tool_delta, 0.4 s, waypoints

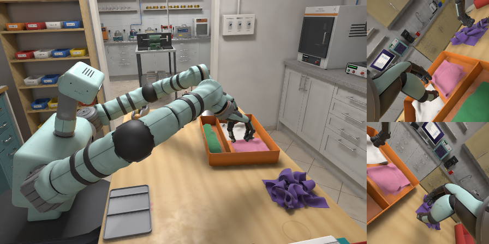R 179 389 709, 10 100 1, 99 -10 14, 29, tips 13 19 104, 18 59 105, 3 60 105. L 166 388 903, 10 99 -1, -99 10 12, 28, tips 13 -19 104, 18 -60 105, 4 -60 105. Base. Camera 1448, -1 41 91, 100 3 0

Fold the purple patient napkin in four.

R493500501500501500501t500499500i500500501m500500500 L507498500500499500501t500500500i500499501m500499500 B500413500
